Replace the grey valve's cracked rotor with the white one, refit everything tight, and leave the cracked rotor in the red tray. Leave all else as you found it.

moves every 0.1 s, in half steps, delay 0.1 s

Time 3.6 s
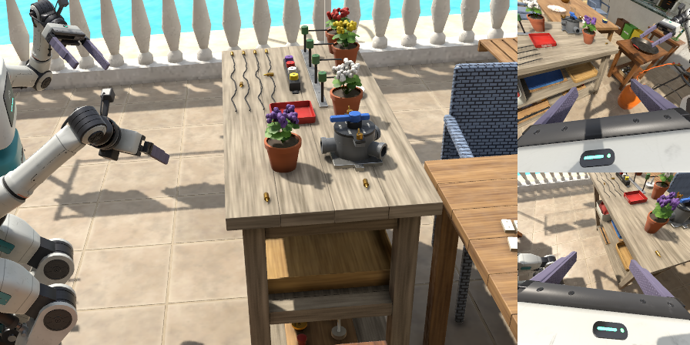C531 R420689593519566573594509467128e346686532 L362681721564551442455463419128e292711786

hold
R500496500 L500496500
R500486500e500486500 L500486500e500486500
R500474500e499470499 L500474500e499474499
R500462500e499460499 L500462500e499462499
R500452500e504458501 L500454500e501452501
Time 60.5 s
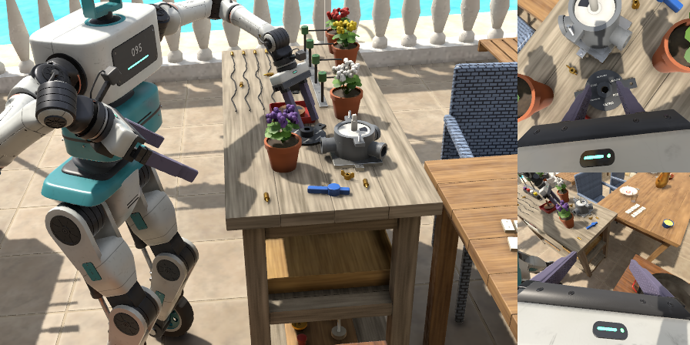C531 R455652518559566546555509417128e359649514 L527725694532591472433500426061e457650769

L500534500500500500460
L500526500500500500460
L500514500500500500460
L499506501500500500460
L499506501500500500490
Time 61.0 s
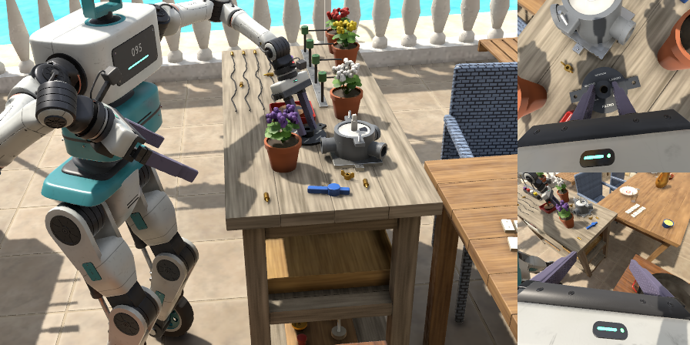C531 R455652518559566546555509417128e359649514 L527731694531591471433500426041e458652768

L499506501500500500490
L499506501500500500490
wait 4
L499496501
L500482500501498501500
L507450496500492500500
L514422486500486500500
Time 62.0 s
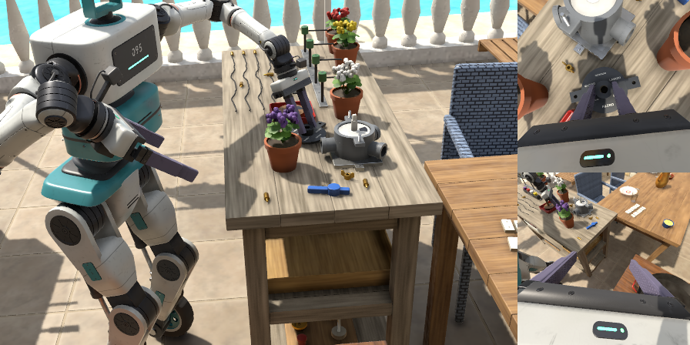C531 R455652518559566546555509417128e359649514 L527729694531591472434500425041e457651768

L527408473500480500500e528488483
L541406462500474500500e547492468
Re500498500 L554414452500470500500e563500449
L557424444500468500500e573506431
L563432438501466499500e574498421
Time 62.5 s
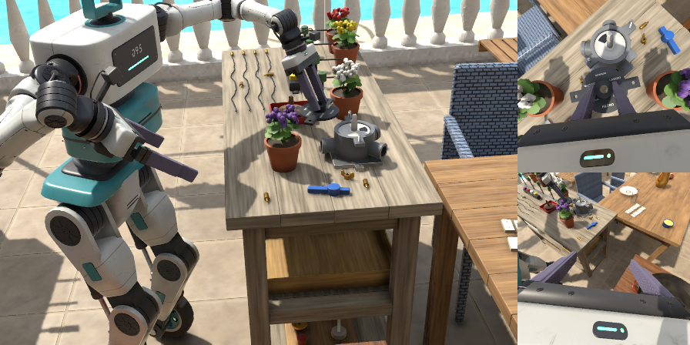C531 R455652518559566546555509417128e359649514 L539703683537591481456500410041e471650757

L568442435500466497500e573494408
L570454434500464497500e566494401
L565468435499462499500e556488400
L553494448499464499500
L540516463500470497500
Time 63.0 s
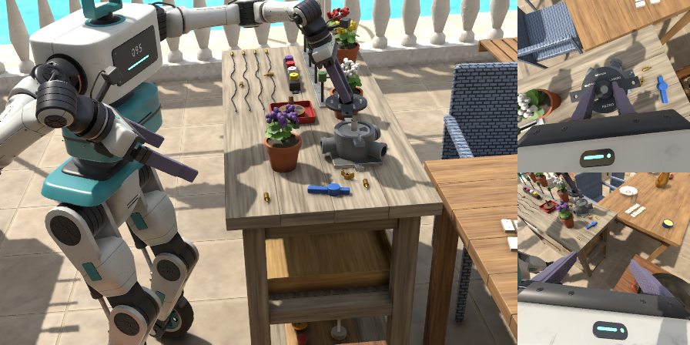C531 R455652518559566546555509417128e359649514 L556692667541591494486500401041e486648735

L523524483500482497500
L507520496
L500512500
hold
hold
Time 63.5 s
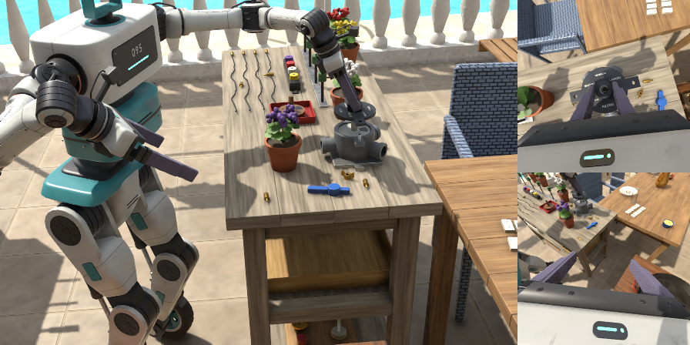C531 R455652518559566546555509417128e359649514 L560697664543590499497500400041e490649726

hold
L499502501
L500508503500502500500
L500522503
L499534501
L500536500
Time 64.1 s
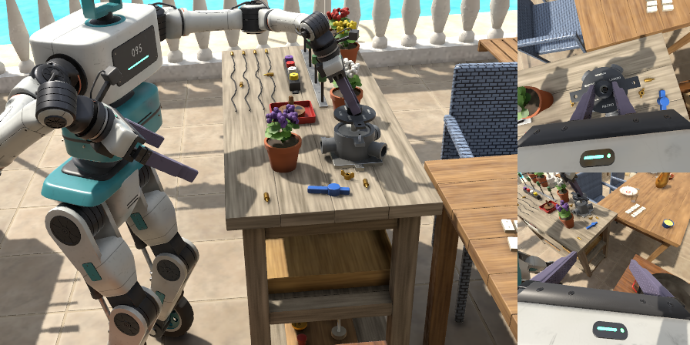C531 R455652518559566546555509417128e359649514 L559701664542591498496500400041e489650727

L500532500
L500530500
L499528501
L499520501
L499512501
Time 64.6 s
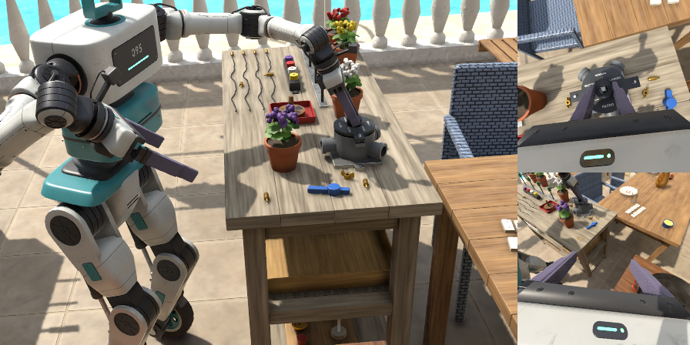C531 R455652518559566546555509417128e359649514 L559709664543591498496500400041e489654727

hold
hold
L500502500501500501517
hold
L500502500500500500500
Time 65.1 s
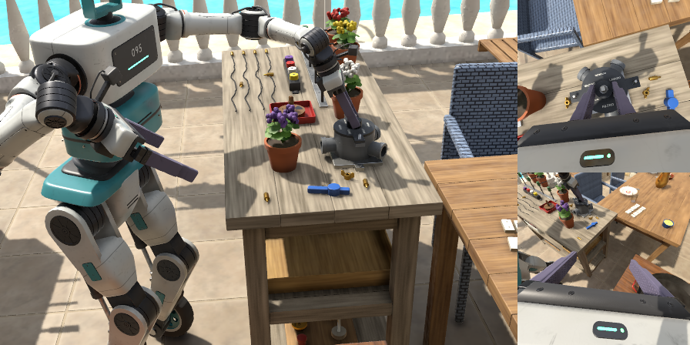C531 R455652518559566546555509417128e359649514 L559710664542591498496500400041e489655727

hold
hold
L500500500
L500496500
L500480500
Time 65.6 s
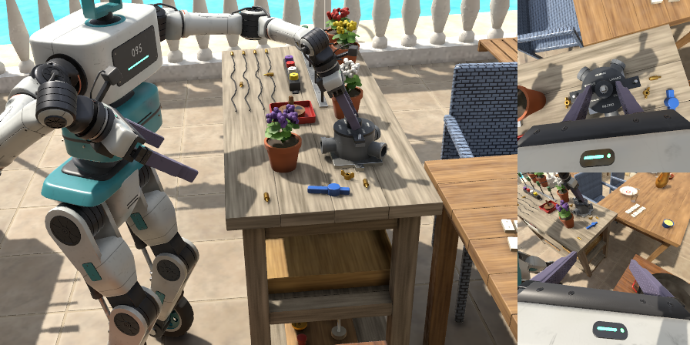C531 R455652518559566546555509417128e359649514 L559710664542591498496500400058e489655727

L500460497500502500496
L496452482500512500500
L492456466500524500491
L489470449500530500500
L485490436500532500487
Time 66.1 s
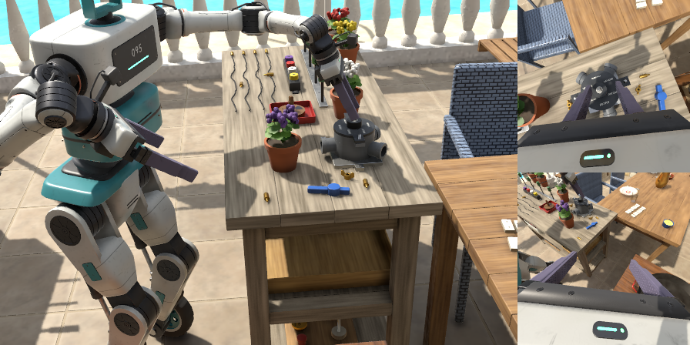C531 R455652518559566546555509417128e359649514 L558700659542590493484500401049e489651726

L483506429500532500500
L483518429500532500495
L482532431499532501500
L482546433499532501500
L483562441500530500500
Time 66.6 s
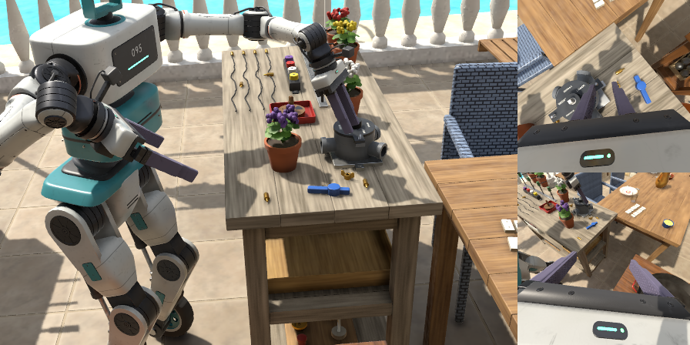C531 R455652518559566546555509417128e359649514 L554705640537591481455500411040e491653718

L488574450500526500500
L492576469500520500500
L494568483500514500500
L497546494499508499500
L499526499
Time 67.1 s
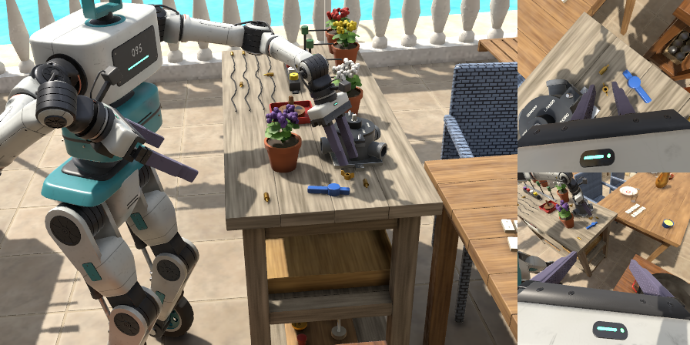C531 R455652518559566546555509417128e359649514 L551723630533591475438500422040e491661712

L500512500
hold
hold
hold
L501510499
L503520497500498500500
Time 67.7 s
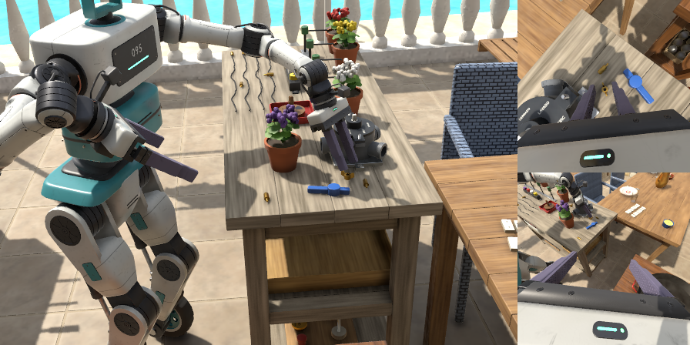C531 R455652518559566546555509417128e359649514 L551726630533591474438500422040e490663713

L501532499
L500536500500500500460
L500528500
L500516500
L500508500
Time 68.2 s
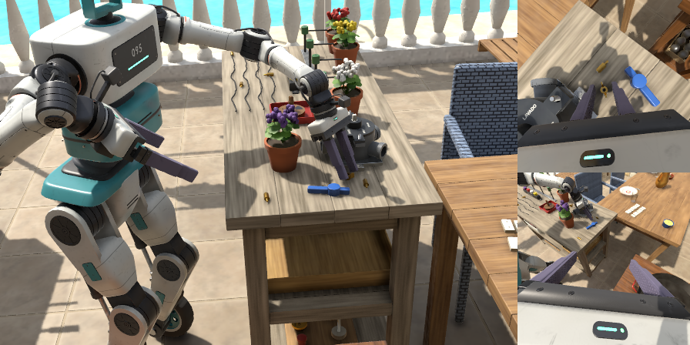C531 R455652518559566546555509417128e359649514 L551733630533591474438500422040e490666711

hold
hold
hold
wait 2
L501490501
L501476501500498500500
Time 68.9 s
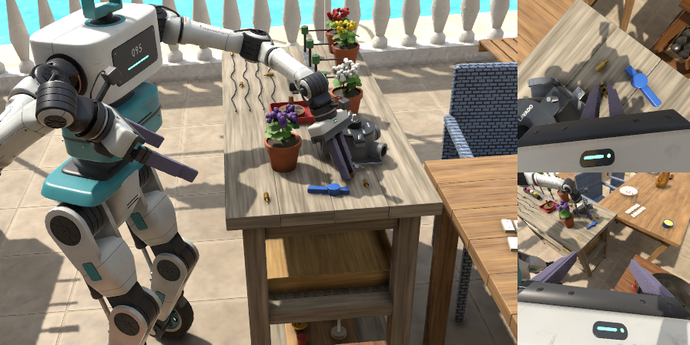C531 R455652518559566546555509417128e359649514 L551734630533591474438500422016e489666711

L503454503500494500500
L506438509500488500500
L513424518500480500500
L517418526500474500500
L521422533500470500500
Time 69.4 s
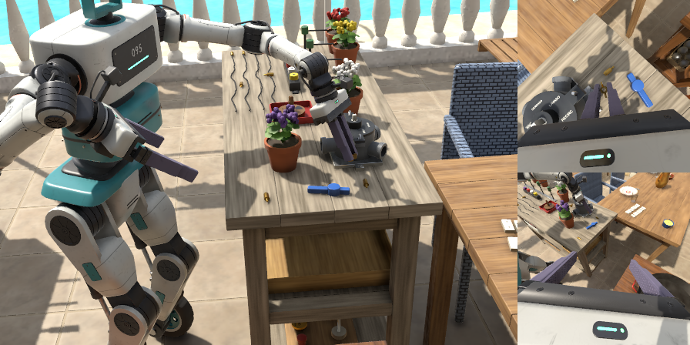C531 R455652518559566546555509417128e359649514 L553718633536590478448500415016e491661713

L522434537501468501500
L522446537500468500500
L522460534500468500500
L520482531500468500500
L515498524500472500500
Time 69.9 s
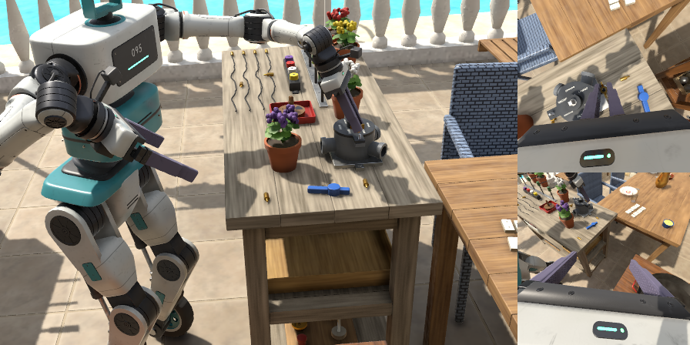C531 R455652518559566546555509417128e359649514 L559703643541591489476500403016e492653713

L508512514500484500500
L501516504
hold
hold
L500500500
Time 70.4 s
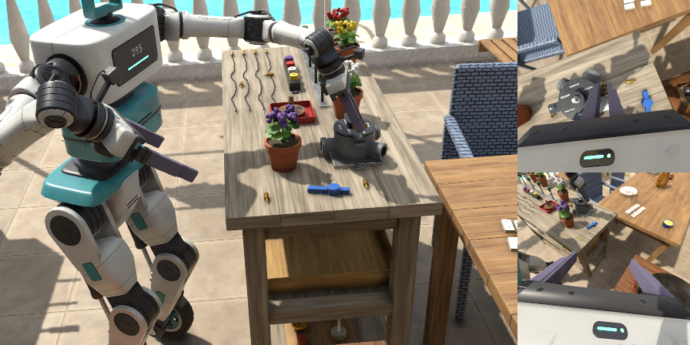C531 R455652518559566546555509417128e359649514 L561706645542591494485500401016e492653712

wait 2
L501504499
L501510499
L499516499
L499518499
L500514500
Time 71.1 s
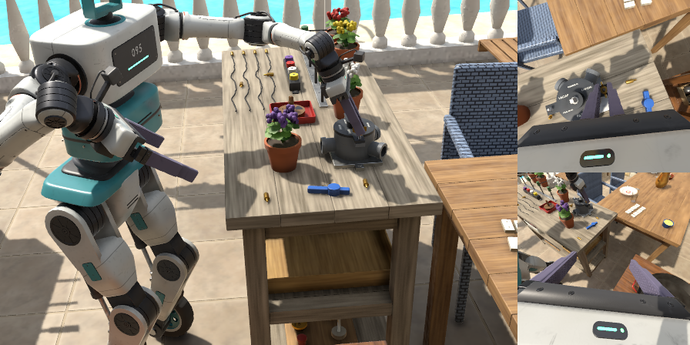C531 R455652518559566546555509417128e359649514 L561708645542591493485500401016e492654712

L500510500
hold
hold
L499502501501498501524
hold
L499502501500500500500
